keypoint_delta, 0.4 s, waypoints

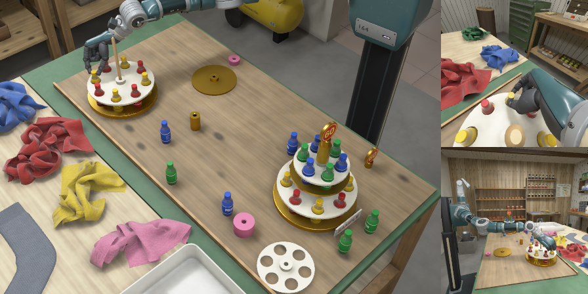R -403 1083 1322, -16 86 -48, -95 -1 30, 5, tips 16 33 124, 16 62 126, 7 45 65, -10 42 58, -22 41 53. Base. Camera 1193, 0 74 67, 100 0 0

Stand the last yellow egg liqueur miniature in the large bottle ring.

R500502500504501498495501501t500497500i500503500m500499500r500500500l500500500 B500500500
